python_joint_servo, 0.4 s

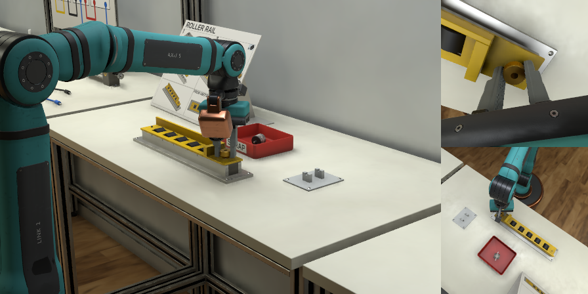R joints 17 -3 105 0 78 154, 600 -168 57, 0 0 -100, 15 -99 0, 26. Camera -916 -833 602, 87 39 -31, 40 -92 -3
arm.servo_j([0.301, -0.048, 1.834, -0.002, 1.353, 2.693])
arm.gripper.move(0.026)

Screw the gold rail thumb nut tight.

arm.servo_j([0.300, -0.048, 1.835, -0.001, 1.354, 2.722])
arm.gripper.move(0.000)
